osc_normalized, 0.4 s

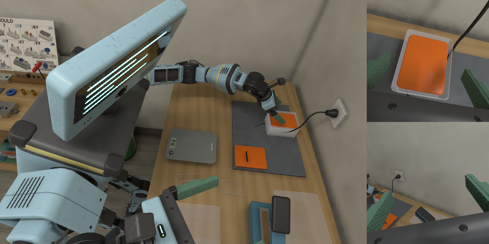R 442 -281 510, 87 48 -7, 48 -84 23, 110. L 738 330 125, 72 -1 -69, -2 -100 0, 110. Base. Camera 384 -406 854, -7 65 -76, 99 11 0

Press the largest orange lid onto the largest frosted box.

[0.000, 0.000, 0.000, 0.000, 0.000, 0.000, -1.00, -0.022, 0.001, 0.007, 0.000, 0.000, 0.000, -1.00, 0.000, 0.000, 0.000]
